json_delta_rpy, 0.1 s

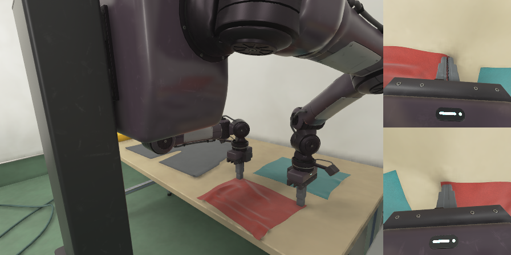R 505 -103 13, 0 0 -100, -100 0 0, 0. L 519 161 13, 0 0 -100, 100 0 0, 2. Base. Camera -191 -405 455, 61 75 -24, 77 -64 -5

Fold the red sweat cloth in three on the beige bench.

{"right": {"position": {"x": 1.5, "y": 0.2, "z": 0.0}, "grip": 0.02}, "left": {"position": {"x": 1.4, "y": 0.0, "z": 0.1}, "grip": 0.04}}
